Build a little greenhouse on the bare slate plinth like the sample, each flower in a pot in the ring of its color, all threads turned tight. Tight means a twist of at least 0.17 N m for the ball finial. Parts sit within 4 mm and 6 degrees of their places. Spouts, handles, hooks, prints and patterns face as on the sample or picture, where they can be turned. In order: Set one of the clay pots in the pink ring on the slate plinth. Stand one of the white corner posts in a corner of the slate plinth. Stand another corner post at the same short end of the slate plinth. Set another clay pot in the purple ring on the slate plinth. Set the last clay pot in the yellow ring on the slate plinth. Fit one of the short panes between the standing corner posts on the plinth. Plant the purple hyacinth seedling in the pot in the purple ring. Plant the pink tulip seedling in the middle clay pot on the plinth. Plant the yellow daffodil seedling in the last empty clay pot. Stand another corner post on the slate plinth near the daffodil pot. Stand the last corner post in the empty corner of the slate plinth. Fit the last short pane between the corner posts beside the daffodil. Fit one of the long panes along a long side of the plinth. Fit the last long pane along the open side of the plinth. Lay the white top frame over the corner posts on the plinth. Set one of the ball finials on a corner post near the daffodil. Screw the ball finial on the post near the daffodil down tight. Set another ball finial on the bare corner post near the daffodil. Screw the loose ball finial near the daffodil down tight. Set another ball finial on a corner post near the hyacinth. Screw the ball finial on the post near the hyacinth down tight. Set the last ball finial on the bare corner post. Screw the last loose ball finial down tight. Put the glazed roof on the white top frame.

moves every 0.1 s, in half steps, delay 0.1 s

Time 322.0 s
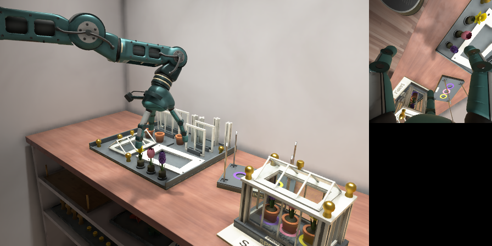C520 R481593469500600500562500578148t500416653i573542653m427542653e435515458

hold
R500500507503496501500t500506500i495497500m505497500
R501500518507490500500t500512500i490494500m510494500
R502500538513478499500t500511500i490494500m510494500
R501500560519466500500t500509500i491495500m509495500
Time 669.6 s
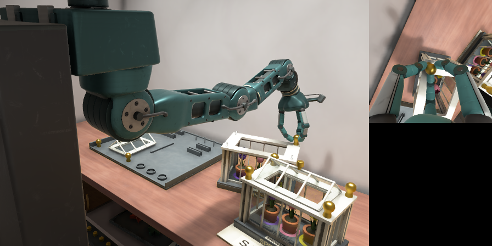C520 R598599489516596476434492426019t500483653i516509653m485509652e530557445

R499500498500476500500t500499500
R499500498500464500500t500498500i501501500m498501500
R499500498500450500500t500498500i502501500m498501500
R498500497501438502500t500497500i503502500m497502500
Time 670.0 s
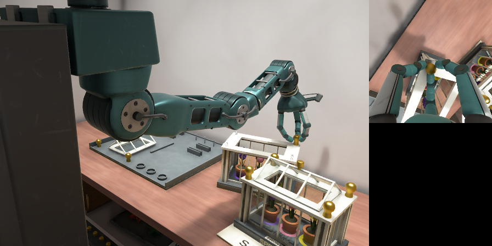C520 R597599489521596479450492414023t500480653i518510653m483510653e531563443

R499502494501418502500
R499502494501400502500i501501500
R501500495500390500500
R501498495501388502500
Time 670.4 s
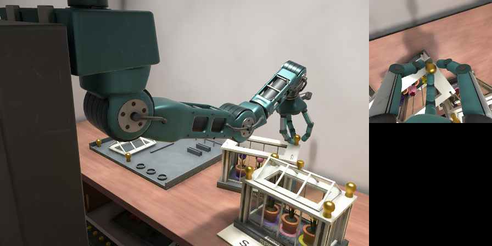C520 R597600489529596496511492401029t500478653i520512653m481511653e534569437

R502498496501404502500i499500499
R503498498501424502500
R500500500501450502500
R499498498500476500500
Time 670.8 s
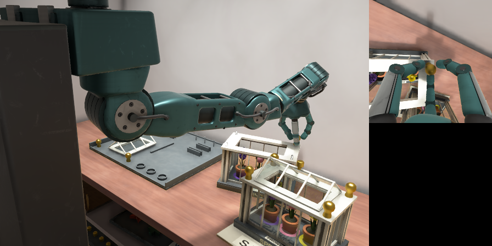C520 R598599489525596514568493427028t500478653i520511652m481511653e540558433

hold
hold
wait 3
R500502500
hold
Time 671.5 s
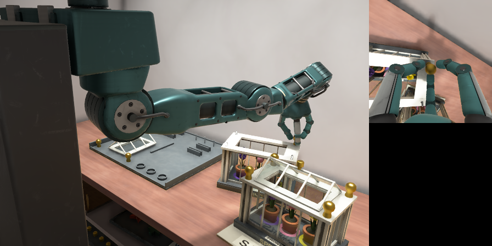C520 R597599489524596515572493431028t500478653i520511652m481511653e541553432

hold
hold
R500500500500502500500t500506499i496498500m505497499
R498500501500506500500m505497499
R498500501500510500500t500506500i496498500m505497500
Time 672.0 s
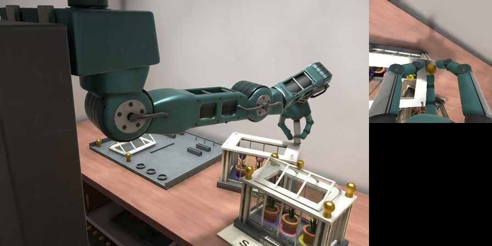C520 R598600489524596515571493430027t500479653i519511652m481511653e541553432

R500500500500514500500t500501500i499500500m499500500
R500500500500528500500t500503498i495497497m504498498
R499500503500542500500t500507496i491495495m508495495
R499500503500554500500t500510495i488493494m511494494
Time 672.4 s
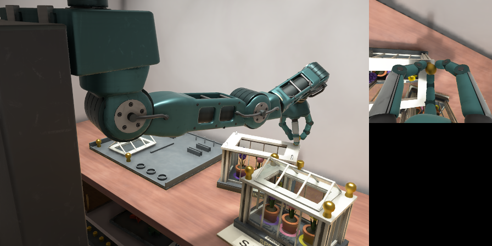C520 R597600489526596512562493422022t500481653i518510653m484509652e540559433

R499500503500566500500t500509496
R499498503500584500500i489494495
R500498504500600500500
R500498504500608500500m509495496
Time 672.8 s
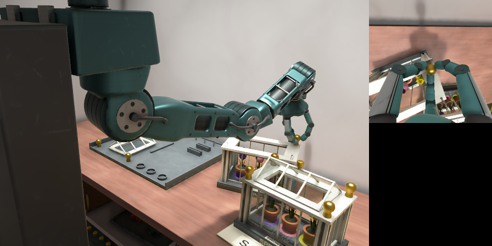C520 R597600489528596498519493402019t500482652i517510652m485509651e536568436

R500498504499610498500
R500498504499594498500
R501498502499572498500
R500498500502540499500
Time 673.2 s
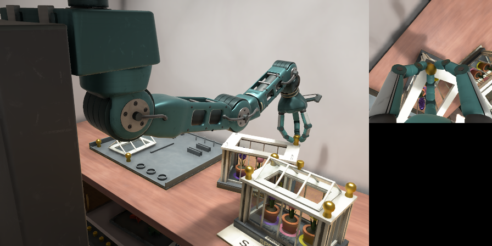C520 R598600489519596479448492415019t500483652i517510652m485509652e531563443

R500498500502514499500
hold
hold
hold
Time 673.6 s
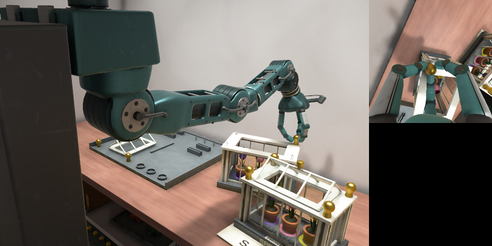C520 R598600489516596477434493426020t500483652i517510652m485509652e531558445

hold
hold
R497498499
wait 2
R498496501498494501500t500506497i492495496m507496496
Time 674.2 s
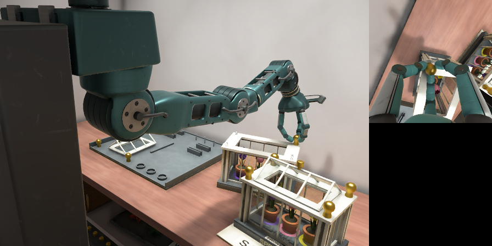C520 R598600489516596477434493425019t500483652i517510652m485509652e530559445

R497496499500486500500t500502499i497498499m502499499
R497496499500474500500t500499500i501500500m499500500
R497496499500462500500t500499500i501501500m499501500
R499498498500448500500t500498500i502501500m498501500
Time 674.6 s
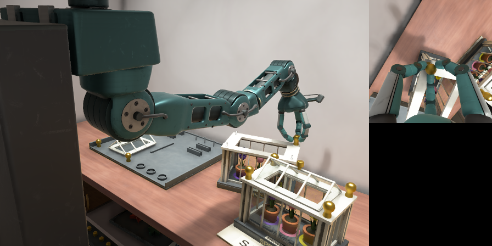C520 R597599489519596479444492417022t500481652i518510653m484509652e531561444

R498500497500436500500t500498500m498501500
R499502494498414501500
R499500494499396503500t500498500
R501500495501388502500m499501500
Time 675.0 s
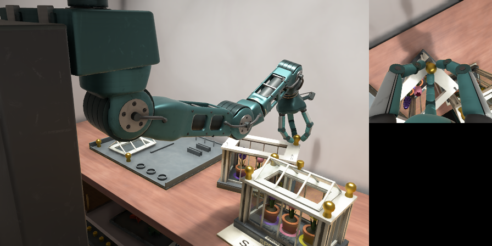C520 R597599489527596491495492400026t500479652i519511653m482510652e533568439

R501498495501390502500
R502498496501410502500
R503498498501432502500
R499500498501454502500
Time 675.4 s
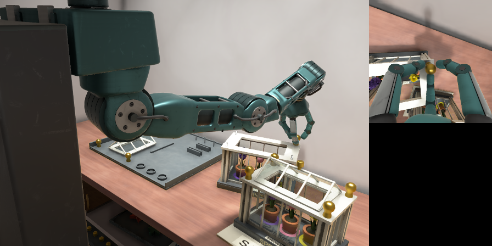C520 R597599489526596511561493421027t500478652i519511653m481511652e539560433

R499498498500478500500
hold
R500500500
hold
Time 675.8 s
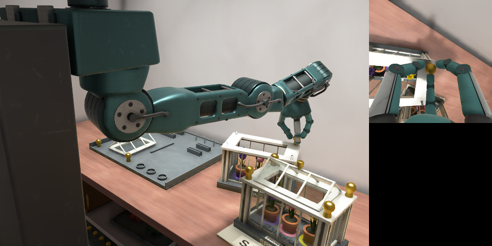C520 R597599489524596515572493431028t500478652i519511653m481511652e541551432

hold
R500500500500504500500t500505500i495497500m503498501
R500500500500506500500
R498500501500510500500t500505500m504498500
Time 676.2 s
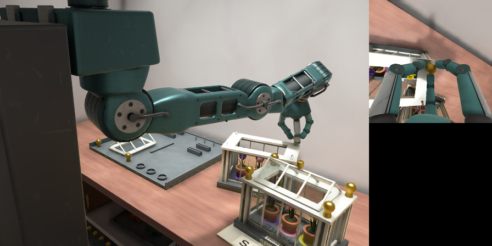C520 R597599489524596514571493430024t500480653i518510653m482510653e541552432

R498500501500514500500t500500499i500500499m505497500
R498502501500528500500t500503499i495497498m504497498
R499502503500542500500t500506497i490494495m508495496
R499500503500554500500t500507497
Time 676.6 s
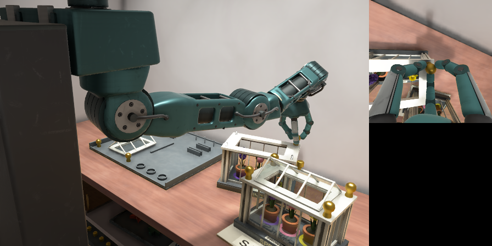C520 R597599489526596510559493420021t500482652i517510653m485509653e540558433

R499500503500564500500t500507497i489494495m508495495
R500500504500584500500t500506498i491495496m507496496
R500500504500602500500
R500500504499610498500
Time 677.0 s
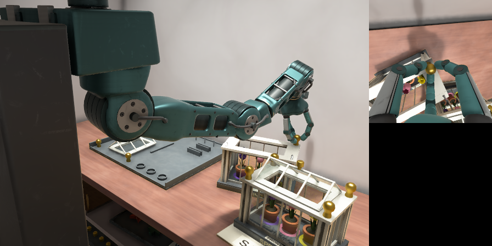C520 R597599489527596495510492401019t500482652i516509653m485509652e536567436

R500500504499608498500t500506497m508496496
R502500503500594500500t500507497i490494495m509495496
R501500502500572500500t500508496i489493494m510494495
R501498502499540498500i488492494
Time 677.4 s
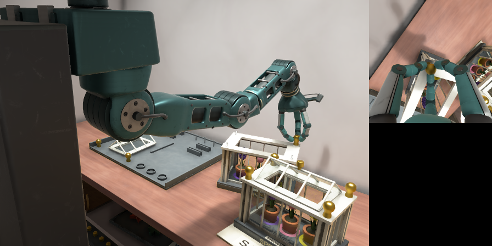C520 R598599489517596478443492419019t500483652i516509653m485509652e531562443

hold
Rt500507497i490494495m509495495
Rt500505498i492494496m507496496
Rt500504498i494496497m505497497
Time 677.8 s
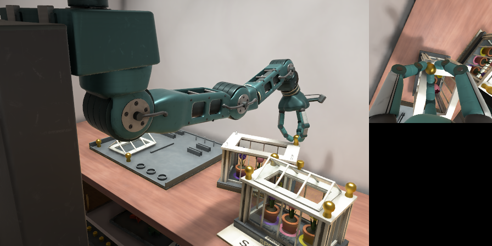C520 R598599489516596476434492426019t500483652i516509653m485509652e531556445

R497498499502494499500t500501499i498498499m502499499
R497500499500486500500t500499500i501500500m500500501
R499500498500474500500t500499500m499501500
R499500498500462500500t500499500i501501500m498501500
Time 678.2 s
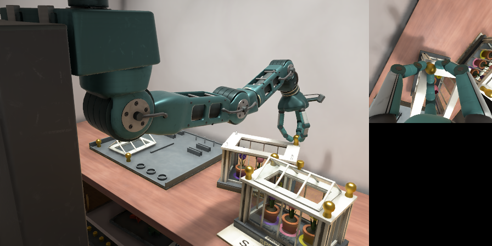C520 R598599489517596477439492421022t500481652i517510653m484509653e530559444

R498502497500448500500t500498500i502501500
R498502497501434502500t500498500m498501500
R499502494501414502500
R499502494500396500500m498501500
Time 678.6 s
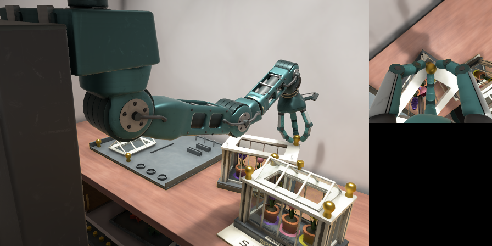C520 R597599489525596487476493403026t500479652i519511653m482510653e532567441

R501500495500386500500t500499500
R501500495501388502500
R502498496501408502500
R501500497501428502500
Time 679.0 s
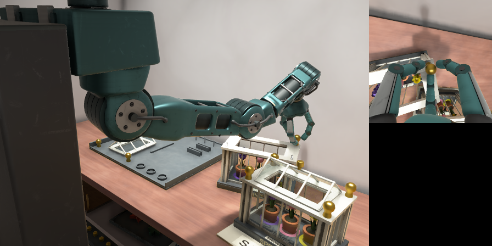C520 R597600489527596508551493415028t500478652i519511653m480511653e538565434

R500500500500456500500
R499498498500480500500
hold
R500500500
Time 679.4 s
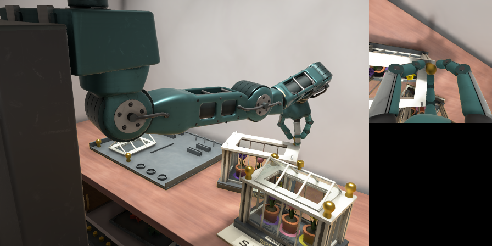C520 R597599489524596516573493432028t500478652i519511653m480511653e541553432

hold
hold
R500500500500504500500t500501500i498499499m501499500
R500500500500508500500t500505500i494497499m505497500
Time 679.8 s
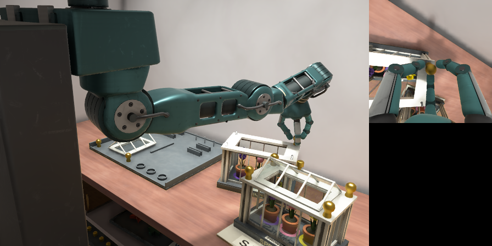C520 R597599489524596516572493431028t500478652i519511653m480511653e541552432

R498500501500510500500
R498500501500514500500t500505500m505497500
R498500501500528500500t500501500i498499499m502499499
R498500501500542500500t500503498i494497497m506497497
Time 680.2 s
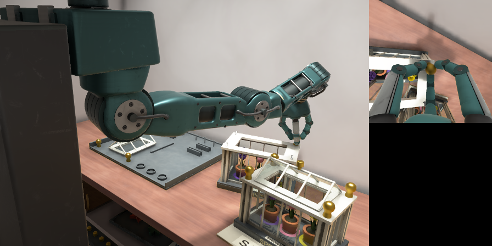C520 R597599489525596513566493425021t500482653i517510653m484509653e541556432

R499502503500554500500t500507497i490494495m510494495
R499500503500566500500t500509496i487493494m512493494
R499500503500584500500i488493494m511494494
R500500504500600500500t500506497i490494495m509495495
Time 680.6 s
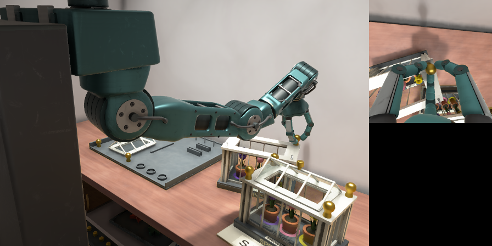C520 R597600489528596501528493404019t500483652i516509652m485509652e537566434

R500500504499608498500t500507497i489494495m510494495
R500500504499610498500i488493494m511494494
R502500503499594498500
R502500503502572499500
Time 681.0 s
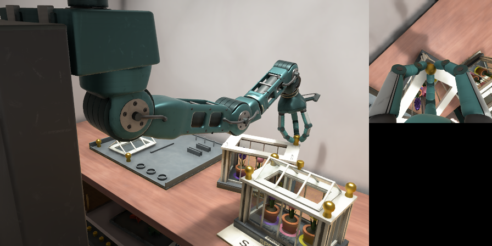C520 R598600489521596481454493411019t500483652i516509652m485509652e532566441

R501498502501540497500
R500498500499514498500t500506497i490494495m509495496
Rt500505498i492495496m507496497
R500498500500500500500
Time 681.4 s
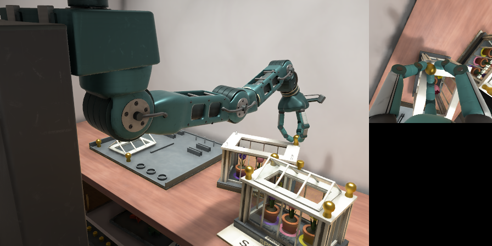C520 R598600489517596476434493425019t500482652i516509652m485509652e530559445

hold
Rt500504498i494496497m506497497
R498500501500494500500t500501499i498499499m502499499
R498500501500486500500t500499500i501500500m499500500
R499500498500474500500t500499500m499501500
R499500498500462500500t500498500i501501500m498501500
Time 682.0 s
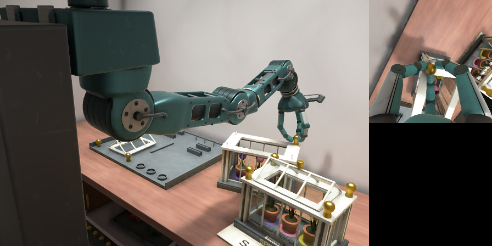C520 R598600489518596477437493422021t500481652i517510653m484509653e530560444

R498500497500448500500t500497500i502501500m498501500
R498500497501434502500m498501500
R500502496501414502500
R500500496498398501500m498501500
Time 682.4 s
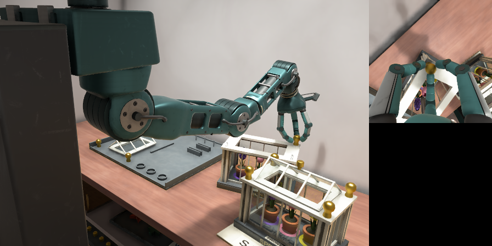C520 R597600489525596485469493405026t500478652i519511653m482510653e532568440

R500500493498388501500
R501500495501390502500
R502500496501408502500
R502498499501430502500
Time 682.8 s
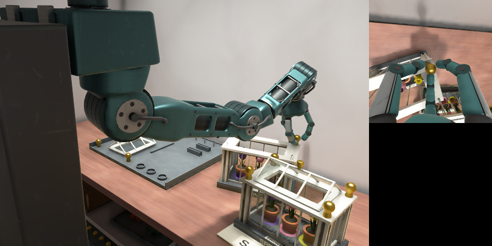C520 R597600489528596506543492410028t500478652i519511653m480511653e538565434

R500498500501456502500t500499500
R499500498500480500500
R499500498500494500500
hold
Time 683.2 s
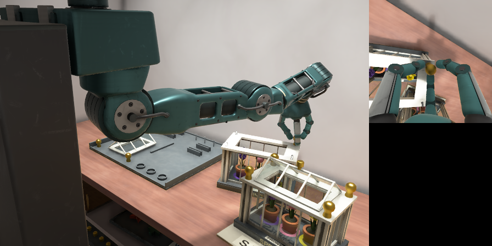C520 R598599489524596516572493431029t500477652i519511653m480512653e541552432

hold
hold
hold
R498500501500504500500t500503500i496498499m504498499
R498500501500506500500t500504500i495497499m505497499
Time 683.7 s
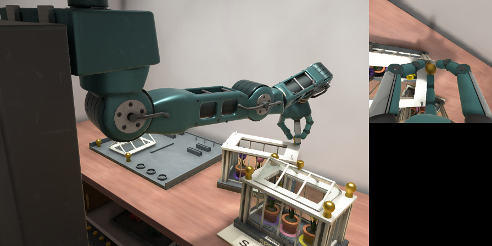C520 R597600489524596516572493431029t500477652i519511653m480512653e541552432

R498502501500510500500t500504500i495497500m505497500
R500500500500516500500t500504500i500500499m504498500
R498500501500528500500t500504500i500500499m499500500
R499500503500540500500t500501499i495497498m503498498
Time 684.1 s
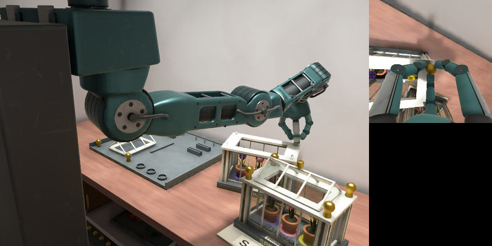C520 R597600489525596514567494426022t500481652i517510653m484509653e541557432

R499500503500554500500t500504497i490494496m507496496
R501500502499566498500t500505497i488493495m509495496
R499500503499584498500i491495496
R498500504500600500500i491495496
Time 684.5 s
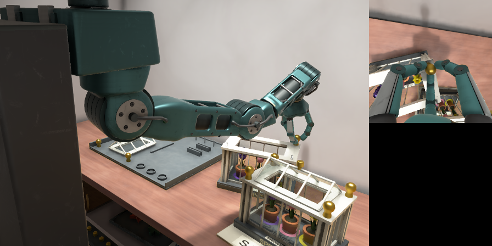C520 R598600489528596504535493407020t500482652i516509652m484509652e537566434

R499500505500610500500
R500500504500610500500t500507498i490494496m509495496
R500500504501594497500t500507497i489494495m510494495
R501500502501570497500t500508497i488493494m511494495
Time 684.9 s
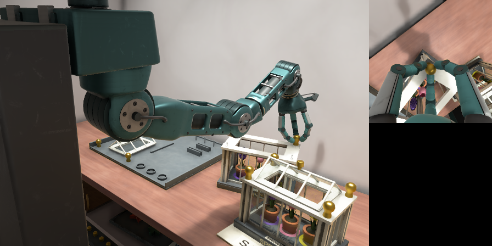C520 R598600489523596483462493408019t500482652i516509652m485509652e532566441

R501500502499540498500
hold
R498500501500502500500t500505498i492495496m508496496
hold
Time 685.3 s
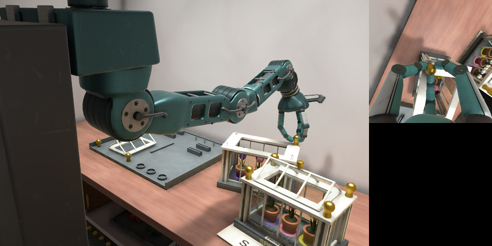C520 R598600489517596476434493425019t500482652i516509653m485509652e530559445

hold
R498500501500494500500t500504498i493496497m506497497
R497500499500486500500t500501499i498499499m502499499
R499500498500474500500t500499500i501500500m499500500
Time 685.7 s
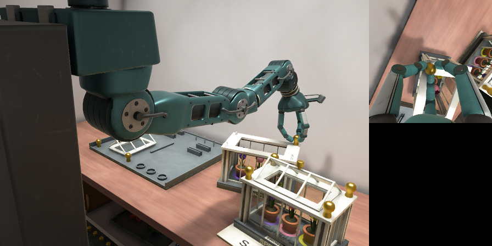C520 R598600489517596477435493425019t500482652i516509653m485509652e530560445

R499500498498462501500t500499500m499501500
R499500498498448501500t500498500i501501500m498501500
R498500497500434500500t500498500i502501500m498501500
R500500496501414502500t500498500m498501500
